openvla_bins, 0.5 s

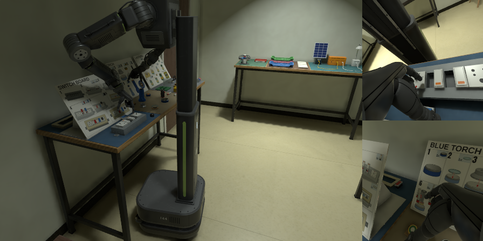R -318 -276 1626, -13 97 -21, -96 -8 25, 61, tips 13 -11 103, 13 89 104, 5 37 62, -8 33 56, -18 33 50. L -315 -58 1353, -16 95 25, -97 -10 -23, 49, tips 12 3 104, 13 -82 105, 6 -37 62, -8 -34 55, -18 -33 50. Base. Camera 567, -1 -92 -40

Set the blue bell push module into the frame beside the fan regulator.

128 128 128 128 128 128 192 128 128 128 128 128 128 128 128 128 128 128 128 128 128 128 130 127 133 169 72 122 158 128 128 128 128 128 128 128 128 128 128 128 128 128 128 128 128 128 128
